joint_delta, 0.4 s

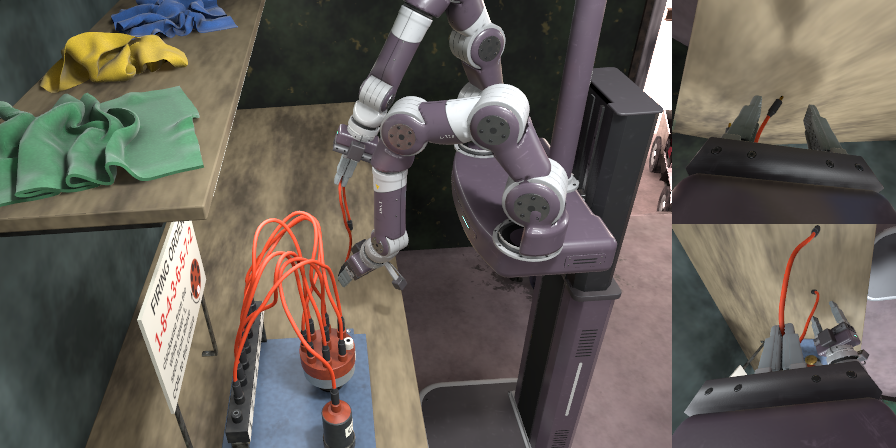R joints -19 13 0 136 -41 12 -27, 408 -99 1119, 39 -1 -92, -92 8 -39, 6. L joints -24 30 61 89 -31 -34 0, 391 -25 887, 34 -46 -82, 81 58 1, 60. Torso joints 816. Base. Camera 416 1068 1831, 1 -81 -58, -100 3 -6

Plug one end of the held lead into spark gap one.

R500500500500499501500494 L481503517480552489459474 B500500500
